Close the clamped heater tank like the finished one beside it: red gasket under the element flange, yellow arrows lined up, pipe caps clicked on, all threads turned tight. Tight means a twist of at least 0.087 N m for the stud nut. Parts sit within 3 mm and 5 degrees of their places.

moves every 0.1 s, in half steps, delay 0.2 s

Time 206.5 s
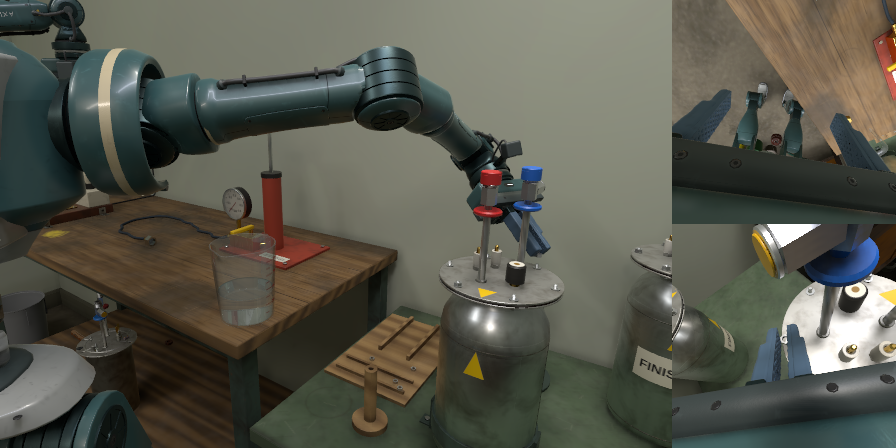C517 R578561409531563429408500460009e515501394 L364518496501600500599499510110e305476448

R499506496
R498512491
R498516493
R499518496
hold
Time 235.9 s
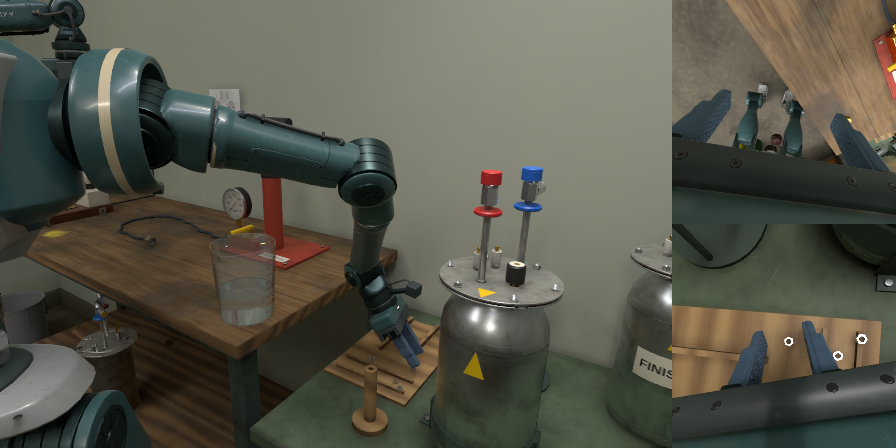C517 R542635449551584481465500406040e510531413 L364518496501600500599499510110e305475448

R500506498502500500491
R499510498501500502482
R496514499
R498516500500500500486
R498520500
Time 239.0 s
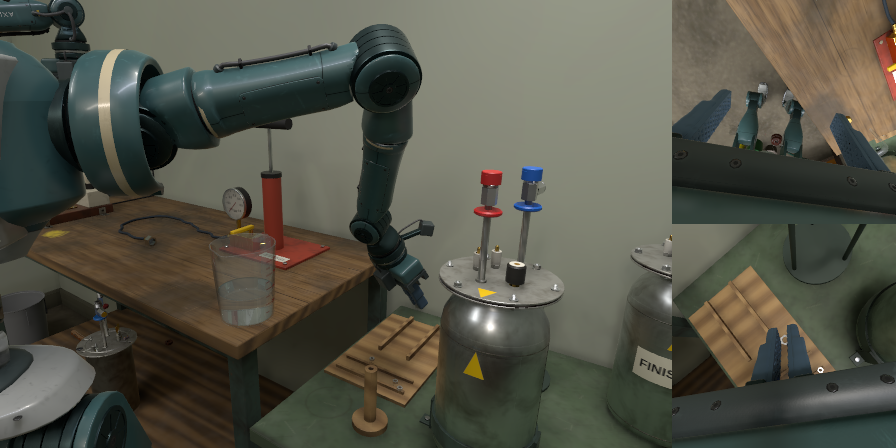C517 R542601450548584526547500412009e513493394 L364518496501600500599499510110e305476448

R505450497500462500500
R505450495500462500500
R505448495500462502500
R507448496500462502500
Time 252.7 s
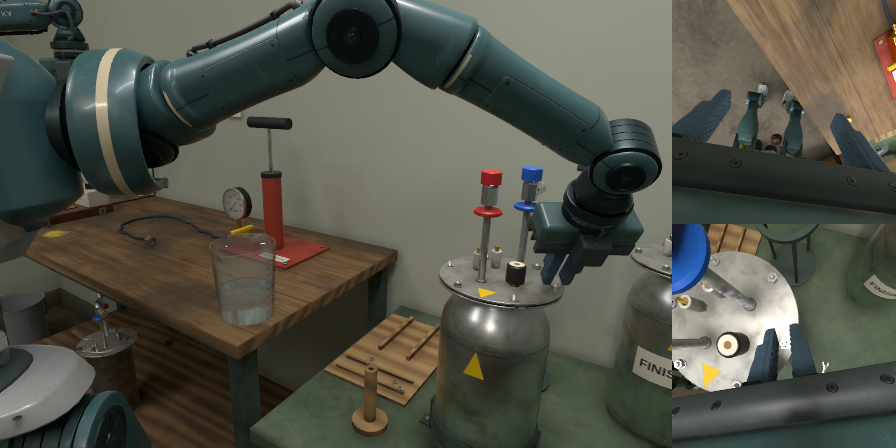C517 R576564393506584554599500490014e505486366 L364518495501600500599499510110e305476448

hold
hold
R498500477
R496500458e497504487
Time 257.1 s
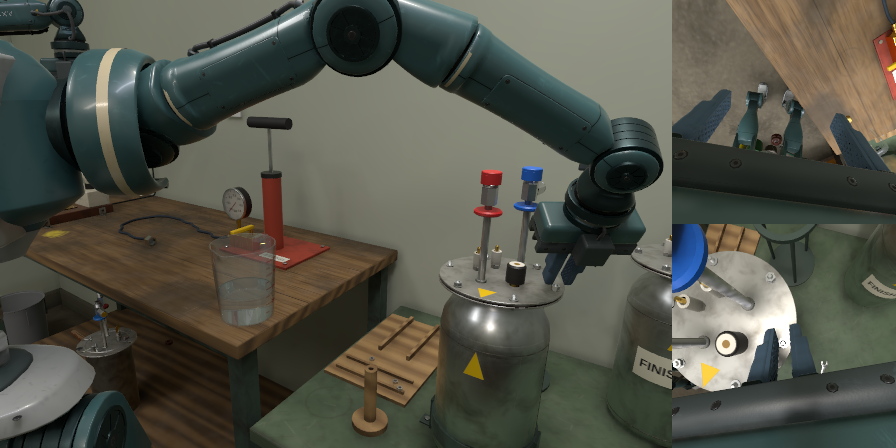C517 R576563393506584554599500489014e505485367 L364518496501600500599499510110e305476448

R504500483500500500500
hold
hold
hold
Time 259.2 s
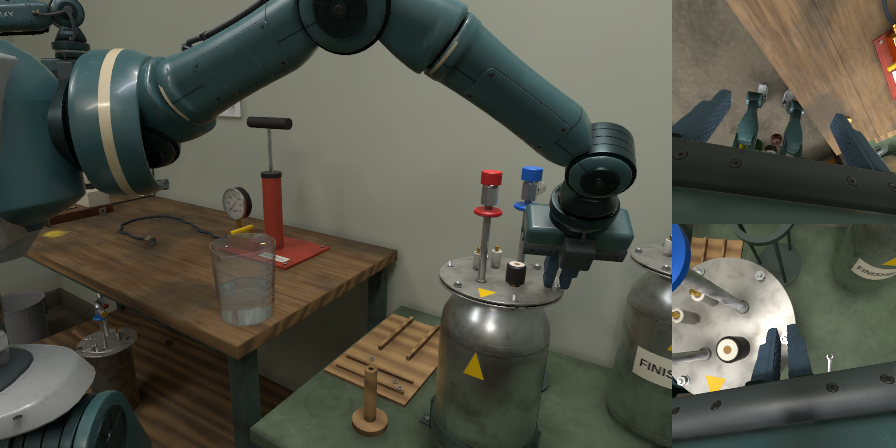C517 R576564391517584552595500470009e502480364 L364518496501600500599499510110e305476448

R502502500500530500500
R502502500500530500500
R502502500500530500500
R502502500500528500500
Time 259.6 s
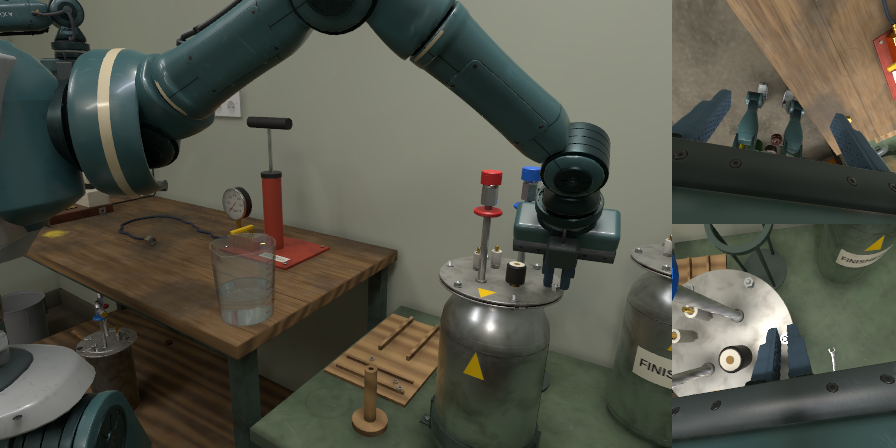C517 R576564391527584547587500451009e500476364 L364518496501600500599499510110e305476448

R500502500500524500500
R500504500500514500500
hold
hold
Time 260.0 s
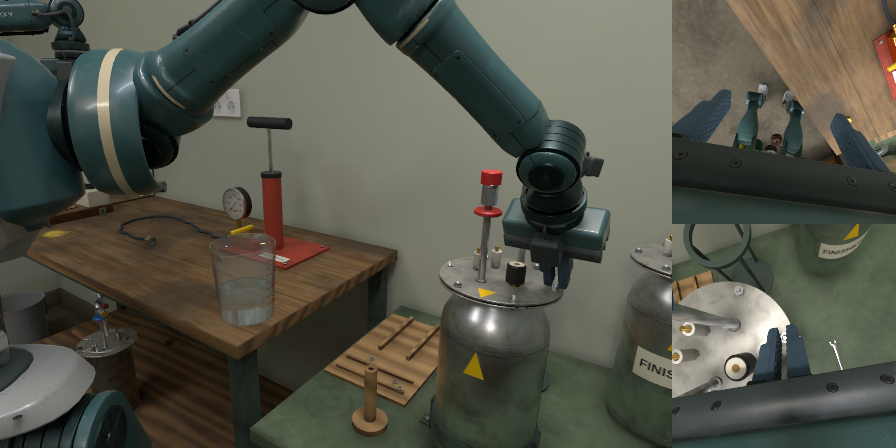C517 R576563390536584541576499435000e498472366 L364518496501600500599499510110e305476448

R504504501
hold
hold
hold
hold
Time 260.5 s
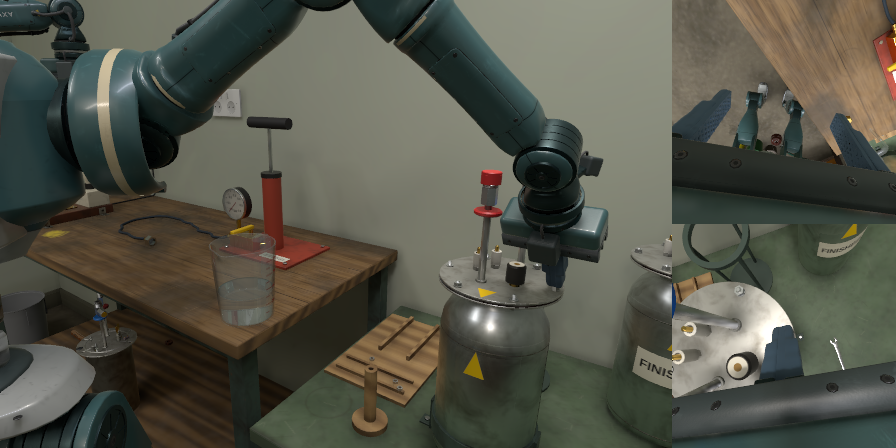C517 R576563390536584541576500435000e498471366 L364518496501600500599499510110e305476448

R506502501
R508502502498500500517
R510502502
hold
R504502501
hold
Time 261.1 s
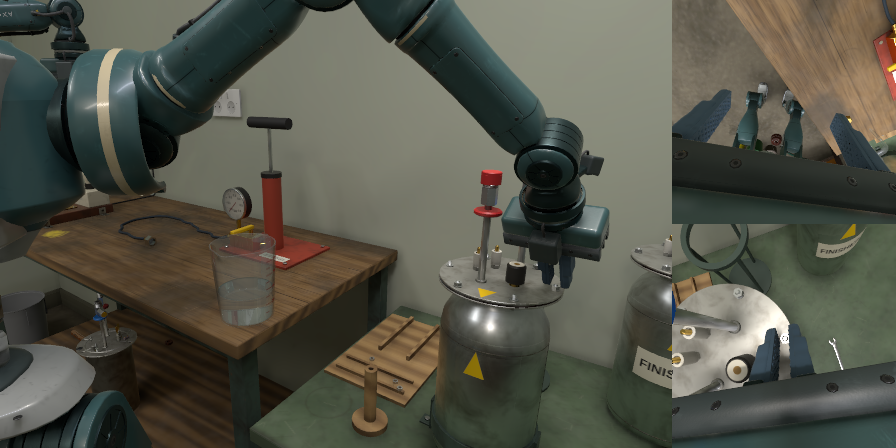C517 R577563391536584541575499434016e498471367 L364518496501600500599499510110e305476448

hold
hold
hold
R500504500
R500508500
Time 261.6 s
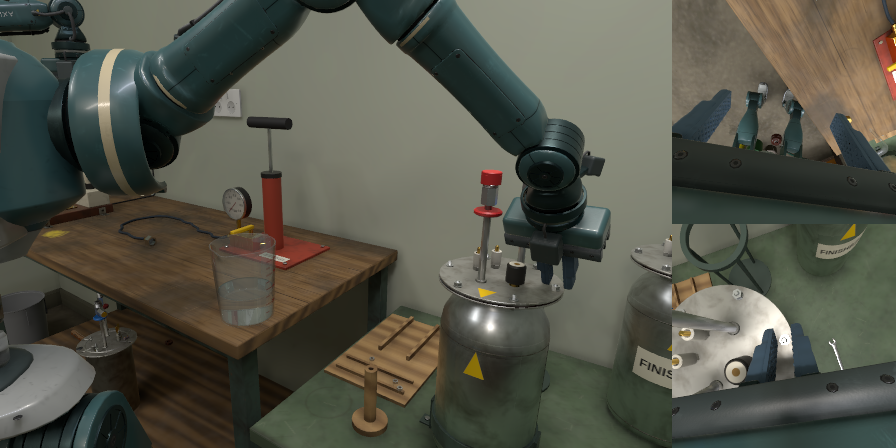C517 R577563391536584541576499434017e498471367 L364518496501600500599499510110e305476448

hold
hold
hold
R498500500500486500500
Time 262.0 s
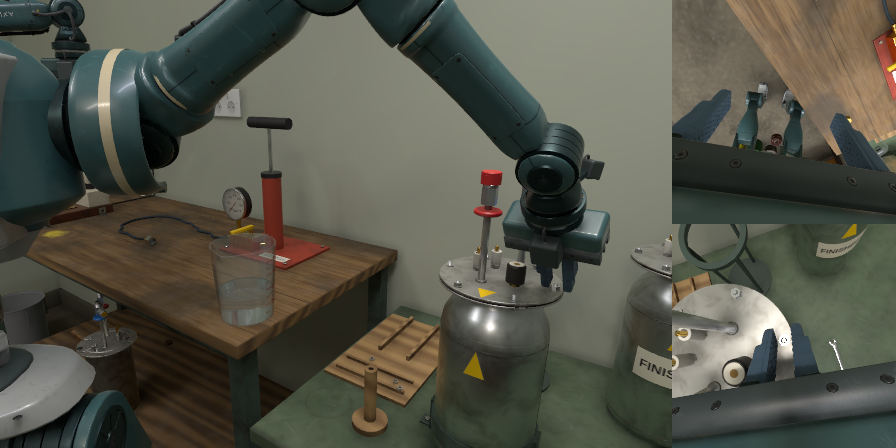C517 R577565391536584541576500434017e498472367 L364518496501600500599499510110e305476448

R498502501500470500500
R500502502500464502500
R500502502500464502500
R500500502500464500500
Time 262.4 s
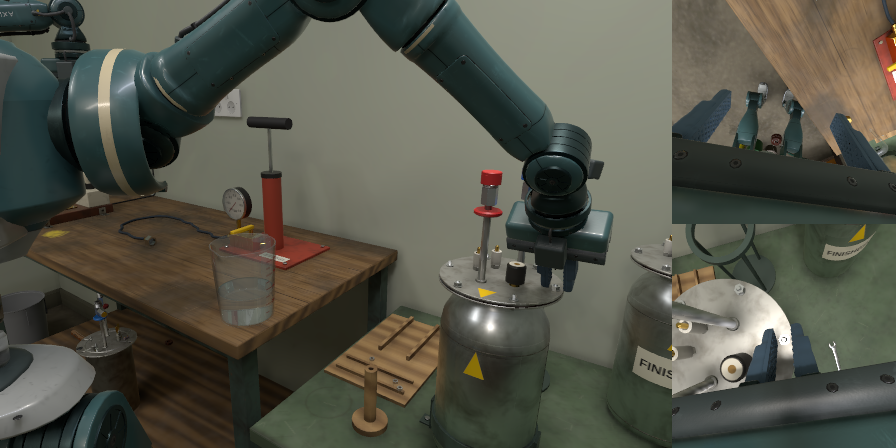C517 R577564391532584544582499443017e499474365 L364518496501600500599499510110e305476448

R498500501502462500500
R498500501500462502500
R499500504500464502500
R499502504500464502500
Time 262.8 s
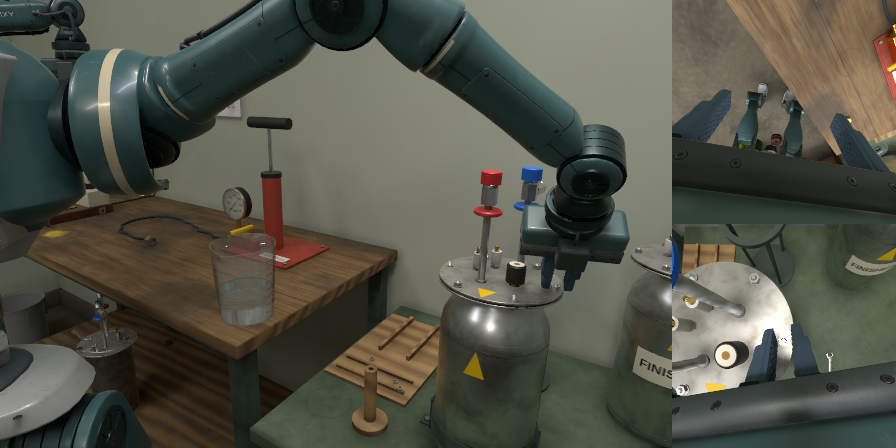C517 R576565391518584552595499468017e502481363 L364518496501600500599499510110e305476448

R498502501500464500500
R498500501500464500500
R500500500500464502500
R500500502500464502500
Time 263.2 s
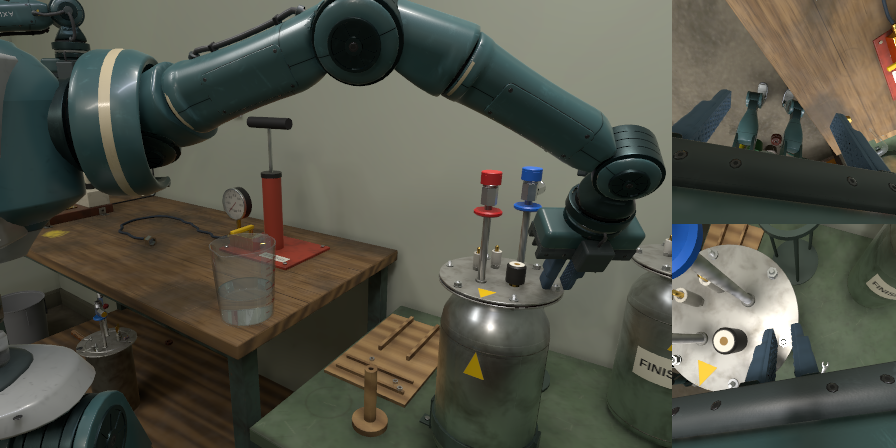C517 R576565392503584554600500495017e506488365 L364518496501600500599499510110e305476448

R500500502500464500500
R500500502500464500500
R500500502500470500500
R501500502500482500500
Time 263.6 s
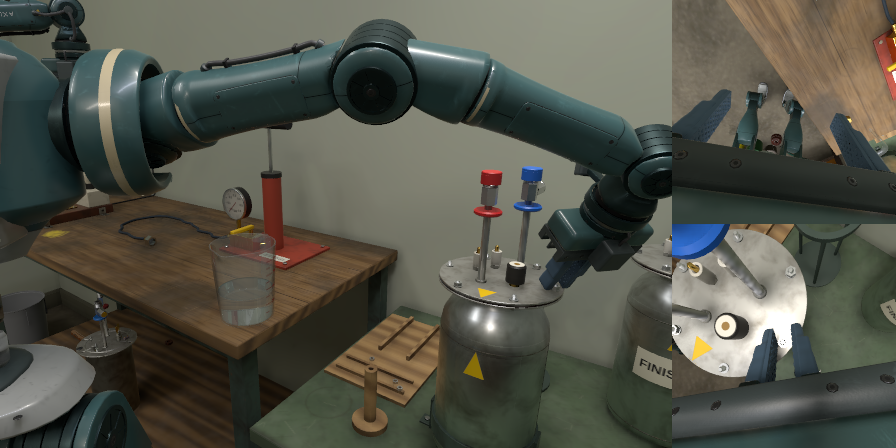C517 R575565391488584553597500523017e510498370 L364518496501600500599499510110e305476448

R501500502
hold
R501500502500502500483
hold
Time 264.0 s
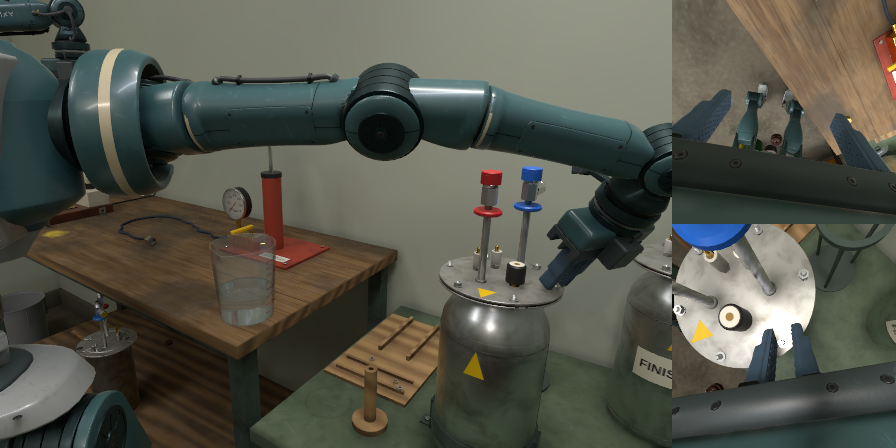C517 R575565391480584550593500537017e513507375 L364518496501600500599499510110e305476448

hold
hold
R507502504502504499500
R508504502503514497500e492478475
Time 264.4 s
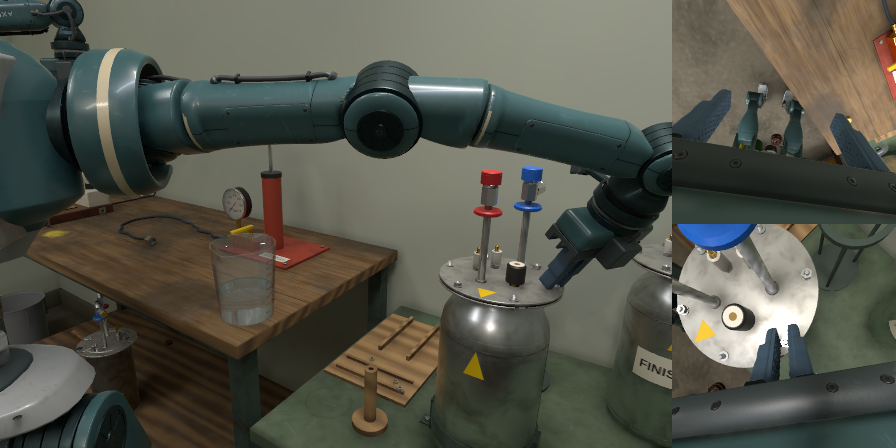C517 R574565391479584550593501537010e513507374 L364518496501600500599499510110e305476448

R508506502501526496500e484456457
R507506504499532498500
R507506504500532498500
R507506504500532498500
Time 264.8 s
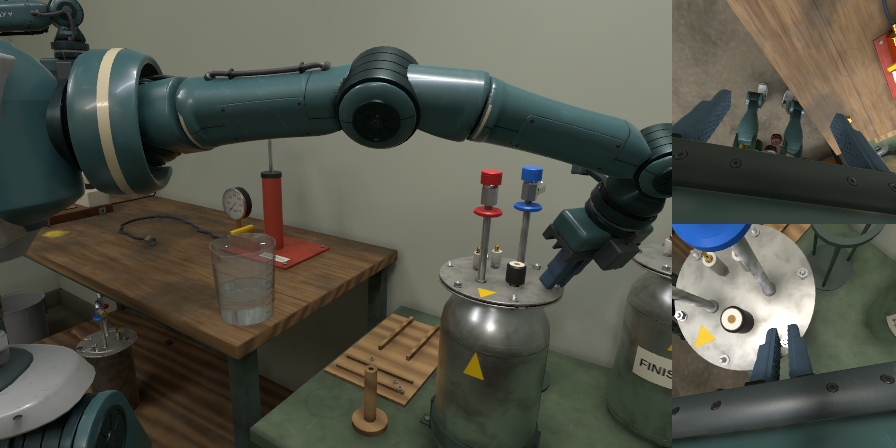C517 R575564391484584552596500529010e511502370 L363518496501600500599499510110e305475448

R507506504500534498500
R506506501500532500500
R506506501500526500500
R506506501500516500500
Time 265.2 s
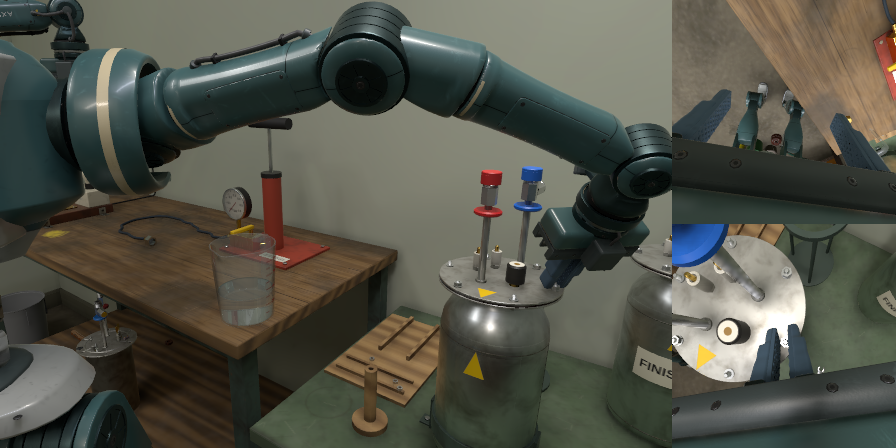C517 R575564392497584554600500507010e507493364 L364518496501600500599499510110e305476448

R503506503
hold
hold
R504506501499502498510
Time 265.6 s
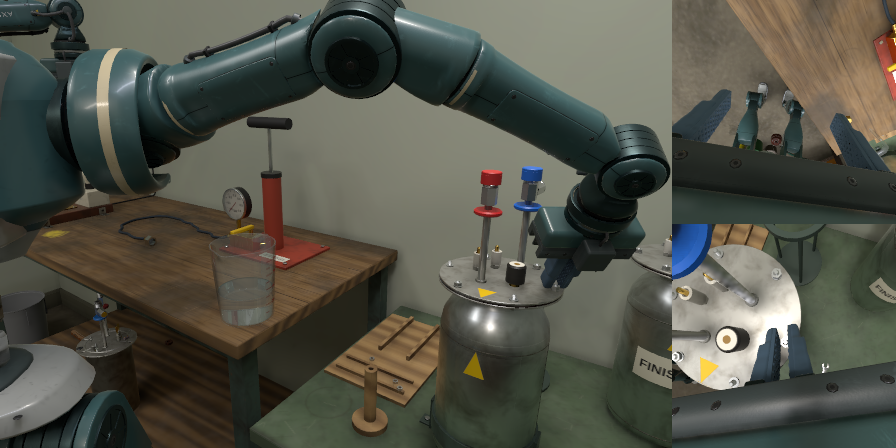C517 R575564392503584555600500495010e505490362 L364518496501600500599499510110e305476448

R504502501498502500507
R502484500
R500460500500502500500
R500436498500504498500
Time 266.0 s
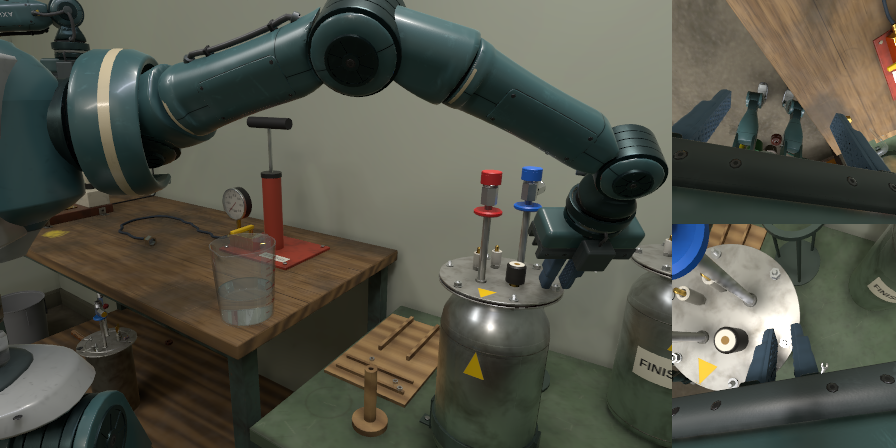C517 R576565392503584554600500494017e505490362 L364518496501600500599499510110e305476448

R502422500500504500500
R501408502498506501500
R501400502498506500500
R501394502498504500500
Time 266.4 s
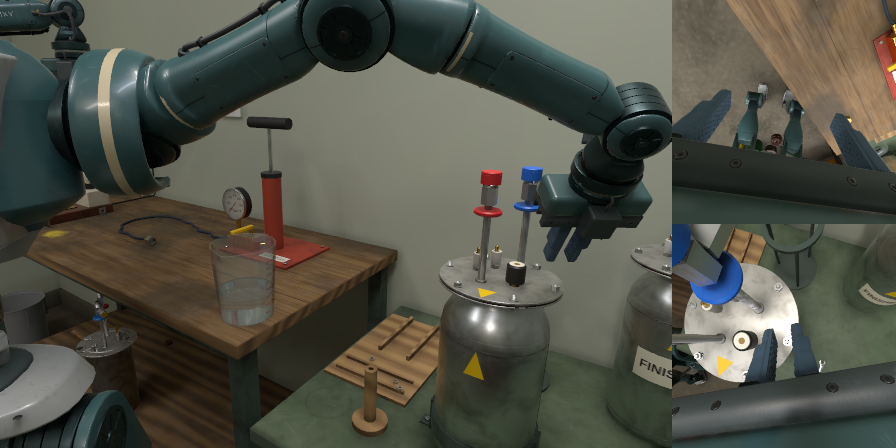C517 R576552392504584554600500492017e502483362 L364518496501600500599499510110e305476448

R501392504498504501500
R502394509496504501500
R501396513494504500500
R500400523492502500500e499472547
